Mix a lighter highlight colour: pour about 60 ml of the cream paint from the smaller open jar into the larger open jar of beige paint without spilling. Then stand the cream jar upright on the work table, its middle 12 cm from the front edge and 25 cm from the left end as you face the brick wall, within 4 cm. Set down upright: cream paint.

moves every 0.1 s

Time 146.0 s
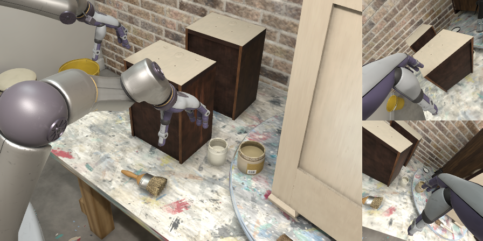C539 R497664445500600501571500570105t516488636i528615637m506616638r482616634 L440656536500600500429500430106t517512636i528385637m506384638r482384634

Li500501500r500501500
R499498498 L501500500t500495501i500505501m500505500r500505500
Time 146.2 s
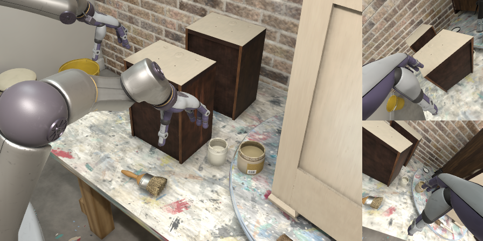C539 R497664445500600501571500570105t516488636i528615637m505616638r482616634 L440656536500600500429500430106t517512636i528386637m505384638r482385634

R499494496 L504500499
R498487493 L512501497501502500500r500504500
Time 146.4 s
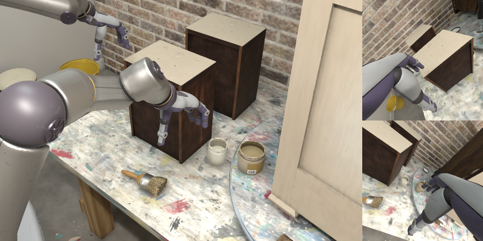C539 R496662444500600501571500570105t516488636i528615637m506616638r482616634 L441656536500600500429500430102t517508637i528390638m506389638r483389634

R496481489 L522501495502503501500t500494501i500503500m500501500
R495479487 L532501491503504501500t499500500i500501500m500501500
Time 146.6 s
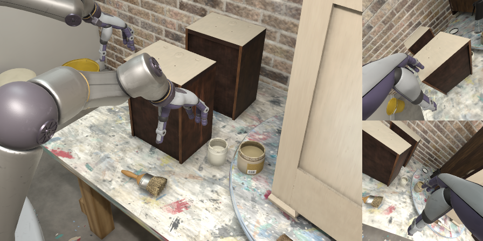C539 R495658442500600501571500570105t516488636i528615637m506616638r482616634 L446656535499600501427500432098t517505637i528391638m506389638r483389634

R496479487 L541501487504505501500t500501500
R496481488 L547502484505506501500i500499500
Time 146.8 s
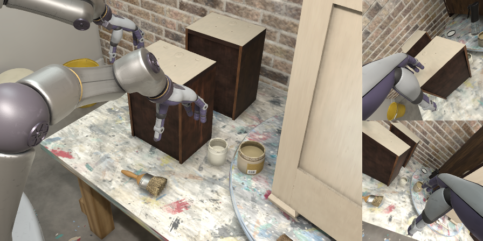C539 R495653439500600501571499570105t516488636i528615637m506616638r482616634 L456656532498600505424501435100t516507637i528391638m506390638r483389634

R497486491 L548502481505507500500
R498492495 L547501478505507499500
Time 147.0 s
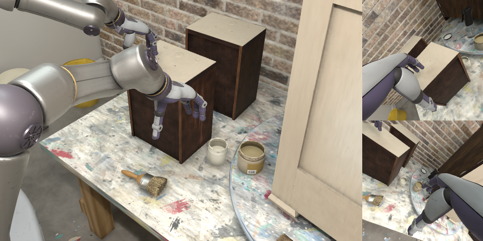C539 R494651437500600501571499570105t516488636i528615637m505616638r482616634 L466657528498600509421504439101t516507637i528390638m505390638r483389634

L548501476505506499500
L548501473505506499500
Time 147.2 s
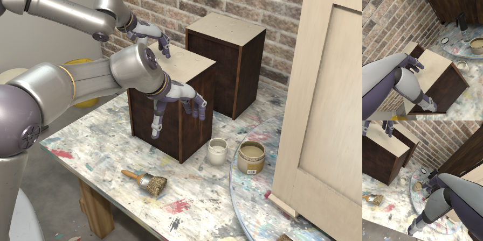C539 R494650437500600501571500570105t516488636i528615637m506616638r482616634 L477657522499599512418506443101t517507637i528390638m506390638r483389634

L548502470505507499500
L545503471505506498500
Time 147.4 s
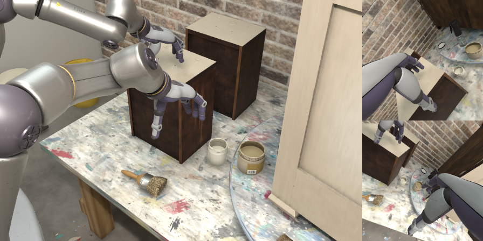C539 R494650437500600501571500570105t516488636i528615637m506616638r482616634 L487657516500599516415509448101t517507637i528390638m506390638r483389634

L544505472504505498500
L544510475503503498500
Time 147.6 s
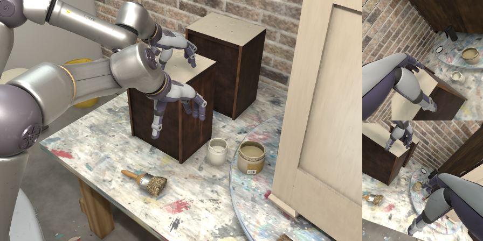C539 R494650437500600500571500570105t516488636i528615637m505616638r482616634 L497659510502598519414511451101t517507637i528390638m506390638r483389634

L541515481502501498500
L538521489501498497500
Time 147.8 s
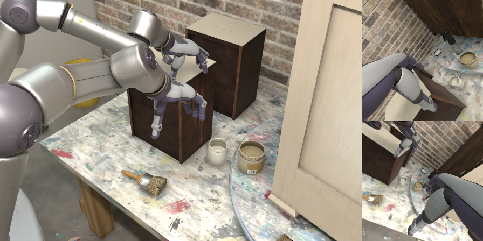C539 R494650437500600500571500570105t516488636i528615637m506616638r482616634 L505662507503598520414513451101t517507637i528390638m505390638r483389634

L536527496500496497500
L534534504498494498500
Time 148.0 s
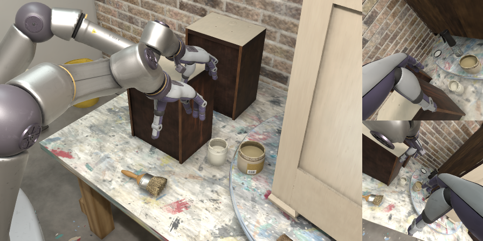C539 R494650437500600501571500570105t516488636i528615637m506616638r482616634 L513669506504598520416514448101t517507637i528390638m505390638r483389634

L531539509497492498500
L528544512497491498500
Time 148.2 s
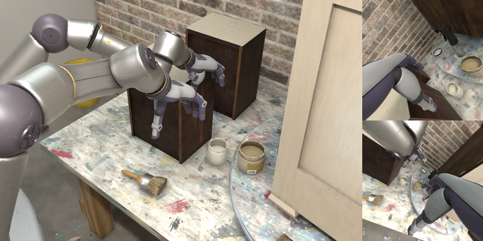C539 R494650437500600501571500570105t516488636i528615637m506616638r482616634 L519678508503598517420513442101t517507637i528390638m506390638r483389634

L525546512498490498500
L523547512498490498500
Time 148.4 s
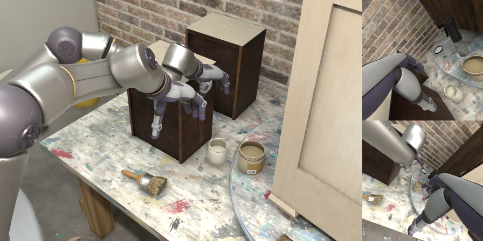C539 R494650437500600501571500570105t516488636i528615637m505616638r482616634 L525688511503599516425513436101t517507637i528390638m505390638r483389634

L520550511498491498500
L517551511498491497500
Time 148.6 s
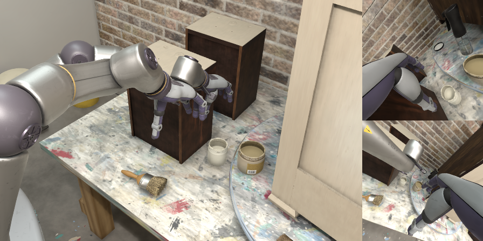C539 R494650437500600501571500570105t516488636i528615637m505616638r482616634 L529699513503599514429512430101t517507637i528390638m506390638r483389634

L514552509498490497500
L511553508498491498500
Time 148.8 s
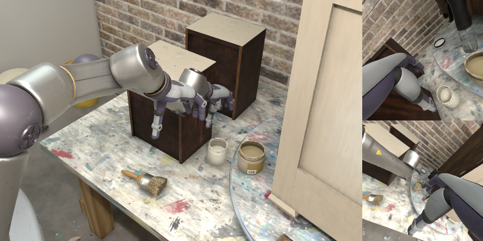C539 R494650437500600501571500570105t516488636i528615637m505616638r482616634 L531710515504599513435512425101t517507637i528390638m505390638r483389634

L509552506499493498500
L505546505500495498500
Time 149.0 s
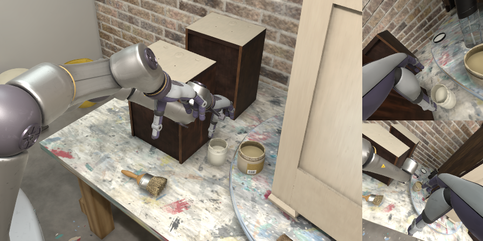C539 R494650437500600501571500570105t516488636i528615637m505616638r482616634 L533721516505599512439512422101t517507637i528390638m505390638r483389634

L502541503500496499500
L501530501
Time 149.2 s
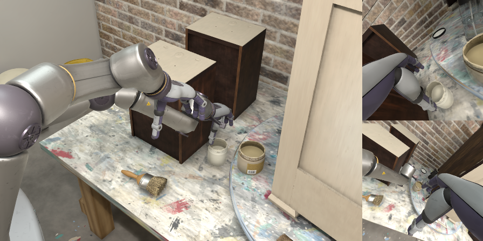C539 R494650437500600501571500570105t516488636i528615637m506616638r482616634 L533730516505599512441512420101t517507637i528390638m506390638r483389634

L501518500
L501507500
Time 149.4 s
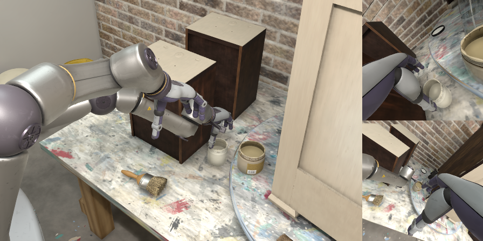C539 R494650437500600501571500570105t516488636i528615637m505616638r482616634 L533733516505599512441513420101t517507637i528390638m506390638r483389634

hold
L500500500
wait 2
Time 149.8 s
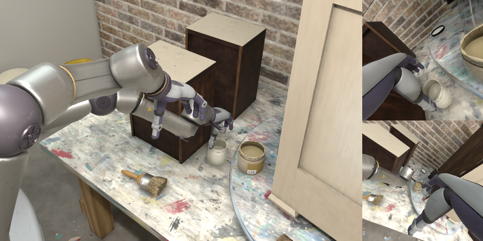C539 R494650437500600501571500570105t516488636i528615637m506616638r482616634 L533733516505599512441513420101t517507637i528390638m505390638r483389634

L499502500t500497500i500503500r500505500
L499505499t500488502i500506501m500504500
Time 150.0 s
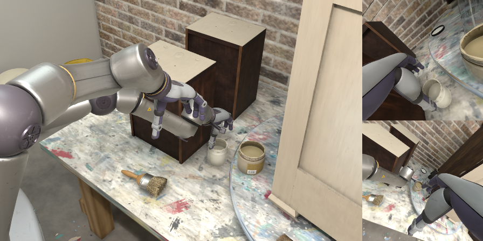C539 R494650437500600501571500570105t516488636i528615637m505616638r482616634 L533733516505599512441513420098t517505637i528392638m506390638r483392634

L499512497t500498500i500502500m500503500r500502500
L499520495t500495501i500503500r500501500
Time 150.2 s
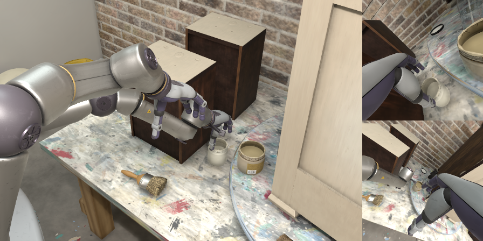C539 R494650437500600501571500570105t516488636i528615637m505616638r482616634 L533736515505599512441513420091t517501638i527394639m505393638r483393634

L498526496t500482501i499511501m500506500
L499528498t500500499i500501500m500501500
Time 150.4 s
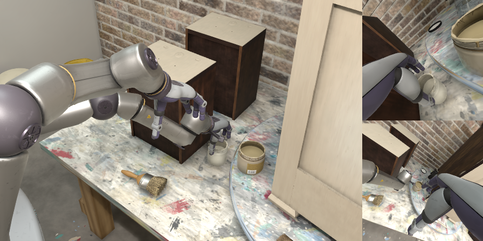C539 R494650437500600501571500570105t516488636i528615637m506616638r482616634 L532742515505599512441513420078t517492639i527400639m506395638r483394634

L500527500t500490500i500505501m500505500
L500524500t500512498i501494499m500499500
